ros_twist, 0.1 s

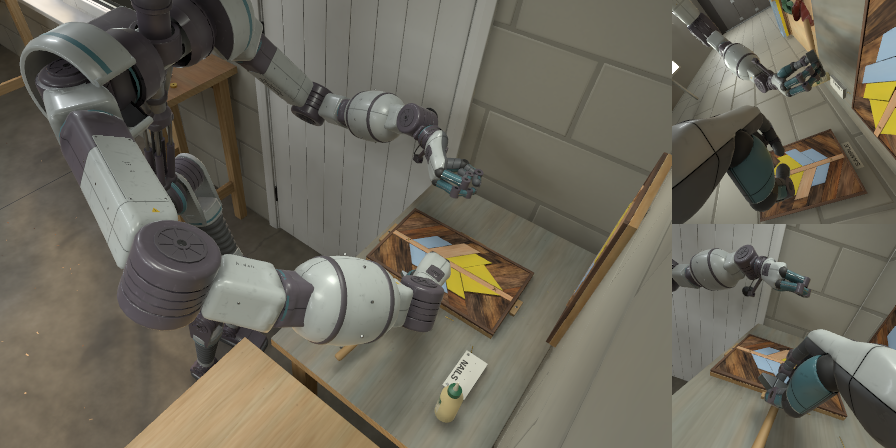R 689 -38 974, -21 29 -94, 30 93 22, 14, tips 37 38 153, 33 74 154, 8 72 153. L 744 186 1118, 99 -10 -12, 8 99 -14, 6, tips 24 -39 133, 26 -77 135, 9 -54 92. Base. Camera 787 -750 1897, -27 63 -73, 90 43 3

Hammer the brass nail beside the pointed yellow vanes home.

right_twist: {linear: {x: -0.043, y: -0.005, z: -0.065}, angular: {x: -0.37, y: -0.34, z: 0.48}}
right_gripper: {position: 0.000}
right_thumb: {thumb_x: 0.000, thumb_y: 0.000, thumb_z: 0.000}
right_index: {index_x: 0.000, index_y: 0.000, index_z: 0.000}
right_middle: {middle_x: 0.000, middle_y: 0.000, middle_z: 0.000}
left_twist: {linear: {x: -0.003, y: -0.003, z: 0.001}, angular: {x: 0.00, y: 0.00, z: 0.00}}
left_gripper: {position: 0.006}
left_thumb: {thumb_x: 0.000, thumb_y: 0.000, thumb_z: 0.000}
left_index: {index_x: 0.000, index_y: 0.000, index_z: 0.000}
left_middle: {middle_x: 0.000, middle_y: 0.000, middle_z: 0.000}
cmd_vel: {linear: {x: 0.000, y: 0.000}, angular: {z: 0.00}}
